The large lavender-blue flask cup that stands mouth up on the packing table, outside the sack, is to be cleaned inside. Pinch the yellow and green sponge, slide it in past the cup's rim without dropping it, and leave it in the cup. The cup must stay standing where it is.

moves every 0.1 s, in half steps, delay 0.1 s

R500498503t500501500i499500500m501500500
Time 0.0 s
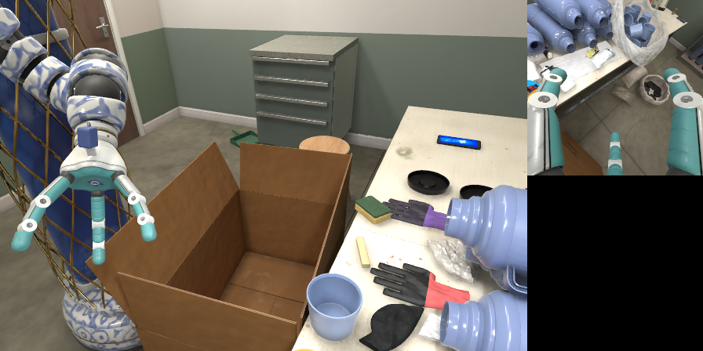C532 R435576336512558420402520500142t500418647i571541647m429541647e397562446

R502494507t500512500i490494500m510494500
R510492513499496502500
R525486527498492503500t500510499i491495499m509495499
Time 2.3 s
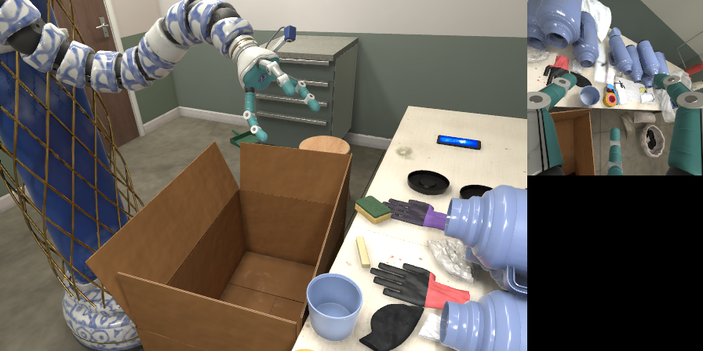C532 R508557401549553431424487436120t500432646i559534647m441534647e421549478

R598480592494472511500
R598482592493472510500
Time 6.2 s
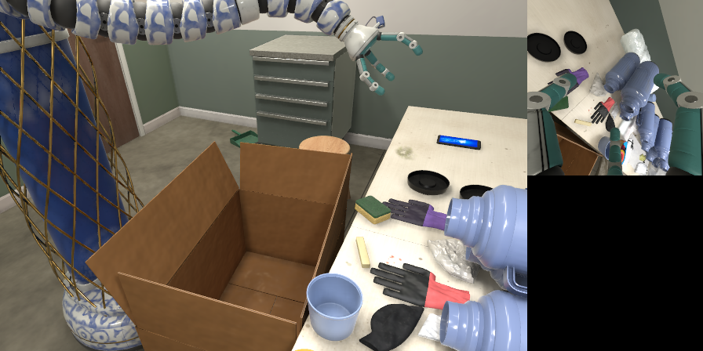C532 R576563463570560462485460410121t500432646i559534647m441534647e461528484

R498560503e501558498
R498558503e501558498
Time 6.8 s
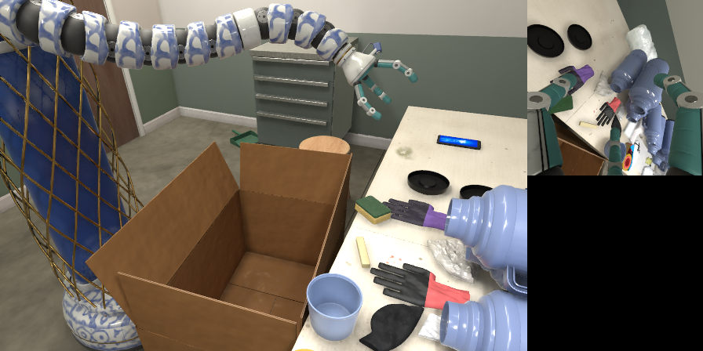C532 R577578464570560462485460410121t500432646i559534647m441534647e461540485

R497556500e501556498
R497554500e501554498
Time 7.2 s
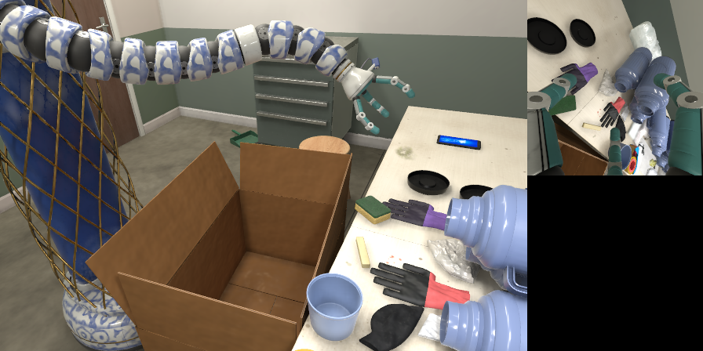C532 R576587463570560462485460410121t500432646i559534647m441534647e461550485

R499556502e501556498
R499556502e501556498
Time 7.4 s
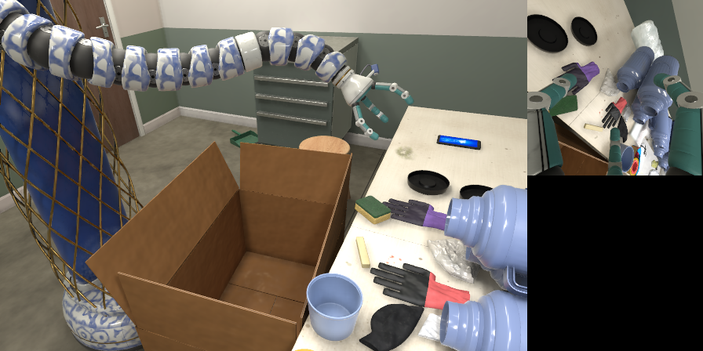C532 R577592464570560462485460410121t500432646i559534647m441534647e461555485

R499556502e501556498
R499556502e501556498
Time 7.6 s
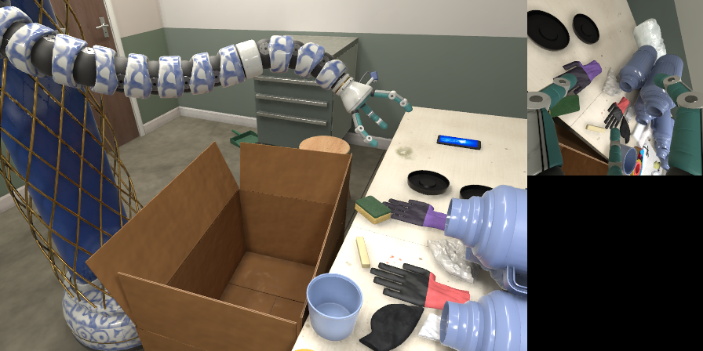C532 R577597464570560462485460410121t500432646i559534647m441534647e461559485

R497558500e501558498
R497554500e501556498
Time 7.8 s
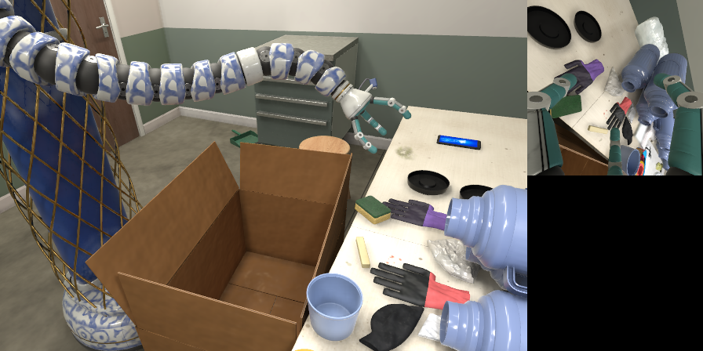C532 R577602464570560462485460410121t500432646i559534647m441534647e461564485

R497554500e501556498
R499554502e501556498
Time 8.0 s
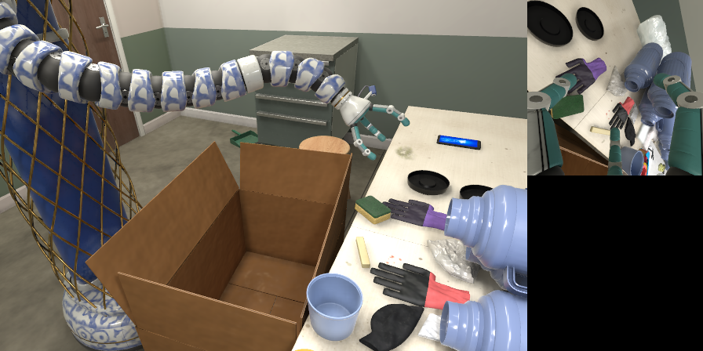C532 R576607464570560462485460410121t500432646i559534647m441534647e461569485

R499556502e501556498
R499556502e501556498
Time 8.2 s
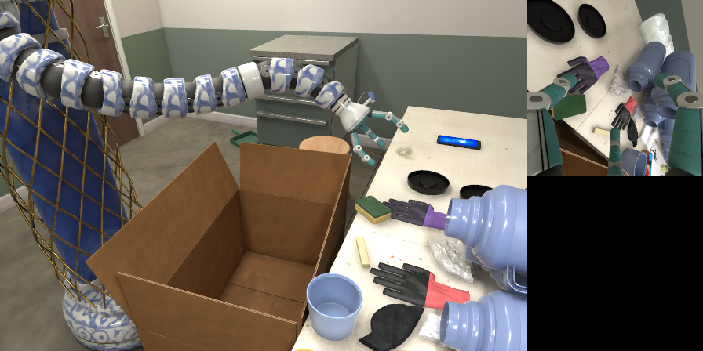C532 R576611464570560462485460410121t500432646i559534647m441534647e461574485

R499554502e501556498
R497556500e501558498
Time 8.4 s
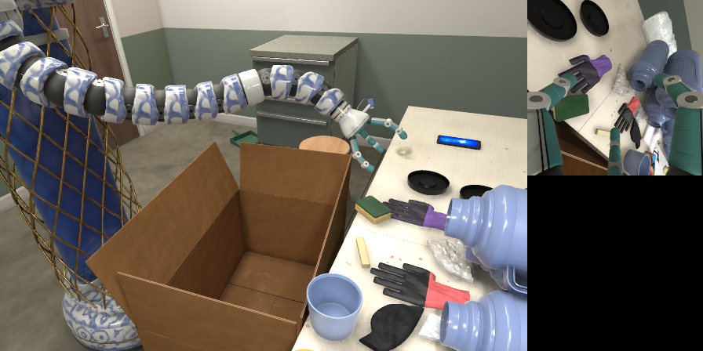C532 R576616464570560462485460410121t500432646i559534647m441534647e461579485

R497558500e501558498
R497556500e501556498
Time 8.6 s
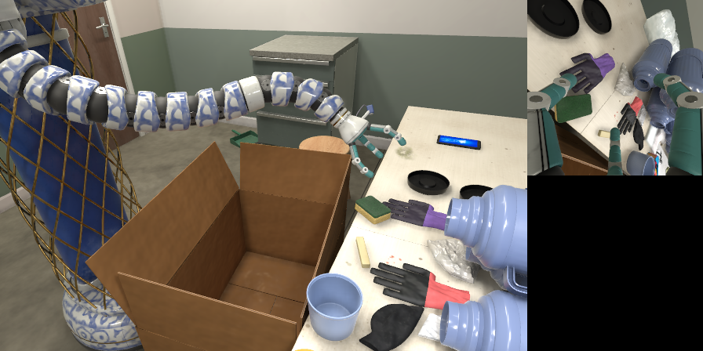C532 R576621464570560462485460410121t500432646i559534647m441534647e461584485

R500554500e503554500
R500552500e503554500
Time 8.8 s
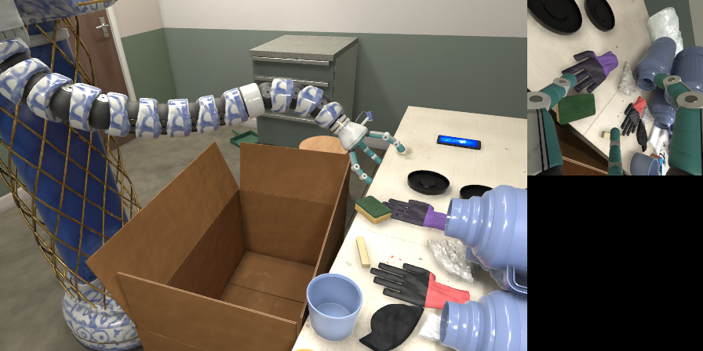C532 R576627464570560462485460410121t500432646i559534647m441534647e461591485

R499554502e501554498
R498554503e501556498
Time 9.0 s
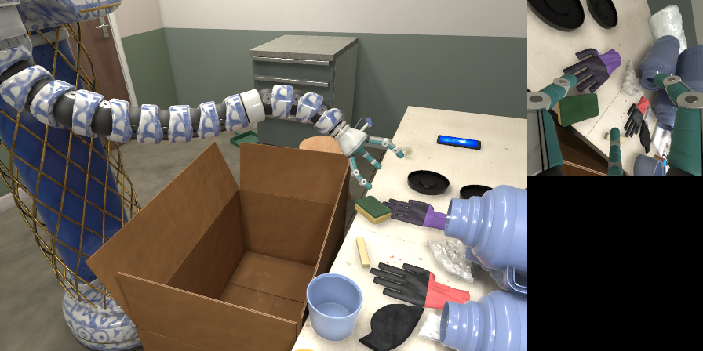C532 R577632463570560462485460410121t500432646i559534647m441534647e461596485

R499554502e501556498
R499552502e501556498
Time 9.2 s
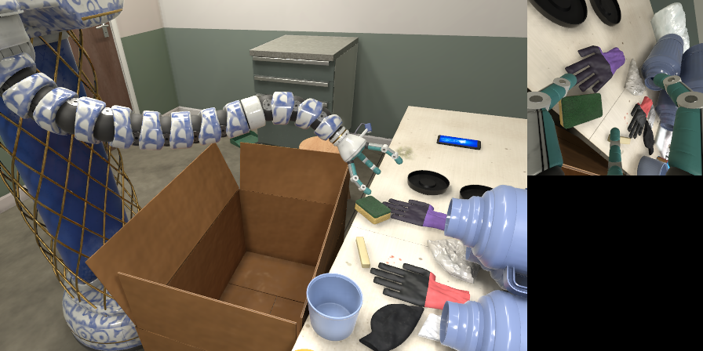C532 R576637464570560462485460410121t500432646i559534647m441534647e461600485

R498548499e501554498
R497542500e501550498
